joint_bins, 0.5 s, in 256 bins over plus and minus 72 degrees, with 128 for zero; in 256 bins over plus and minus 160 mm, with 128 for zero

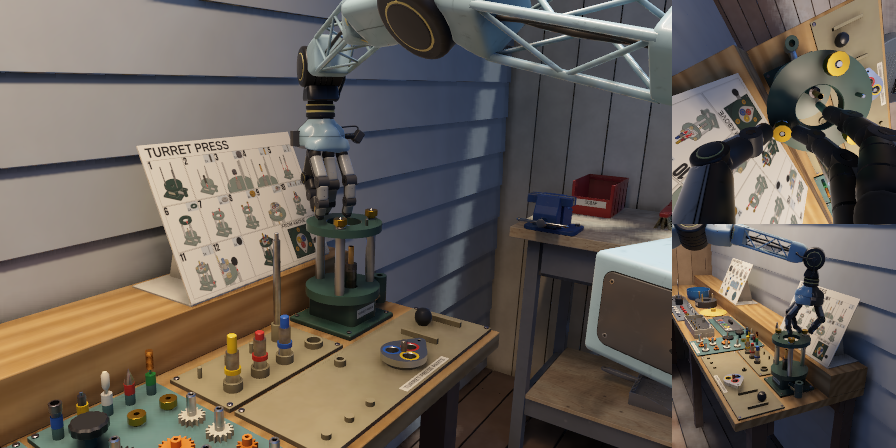R joints -17 73 -45 42 44 80 170, 969 49 237, -6 1 -100, -100 5 6, 22, tips 0 -27 174, 30 59 178, 0 19 177, -30 59 178. Torso joints 702. Camera -99 604 488, 85 -47 -24, -48 -88 2

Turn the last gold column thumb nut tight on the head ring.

127 129 124 128 132 129 131 12 128 126 133 128 128 128 128 134 129 128 128 128 128
